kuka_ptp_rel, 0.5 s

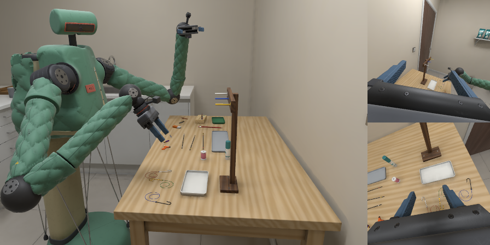R joints 21 52 -13 140 -134 96 46, 617 -314 201, 60 8 -80, 5 -100 -7, 68. L joints 54 39 -3 122 -83 70 -6, 650 227 625, 41 -91 -7, -91 -41 -8, 110. Torso joints 674. Camera 904 -1326 562, -19 94 -28, 98 19 -2

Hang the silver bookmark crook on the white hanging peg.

R: PTP_REL {A1 -9.39, A2 -1.32, A3 -7.11, A4 1.61, A5 -14.05, A6 -9.12, A7 -1.96}
R: GRIP(57.2)
L: PTP_REL {A1 0.00, A2 -0.03, A3 -0.04, A4 -0.05, A5 -0.01, A6 0.00, A7 -0.04}
